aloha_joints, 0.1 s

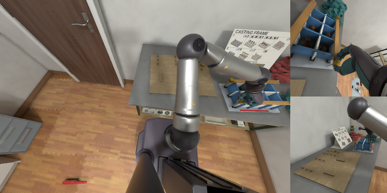R joints -8 54 -80 106 43 38 23, 335 -405 117, 0 1 -100, -24 -97 -1, 20, tips 15 31 124, 24 65 125, 6 66 126, -11 43 56, -22 42 51. Torso joints 607. Base. Camera 5 161 672, 44 6 -90, 14 -99 0
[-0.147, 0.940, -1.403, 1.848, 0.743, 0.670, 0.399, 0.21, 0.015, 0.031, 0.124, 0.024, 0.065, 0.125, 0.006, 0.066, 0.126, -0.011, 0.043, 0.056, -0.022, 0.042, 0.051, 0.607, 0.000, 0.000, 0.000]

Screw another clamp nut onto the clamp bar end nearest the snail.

[-0.095, 1.224, -1.542, 1.628, 0.685, 1.144, 1.024, 0.05, 0.015, 0.036, 0.123, 0.023, 0.062, 0.124, 0.006, 0.060, 0.124, -0.011, 0.043, 0.056, -0.021, 0.041, 0.051, 0.607, 0.000, 0.000, 0.000]
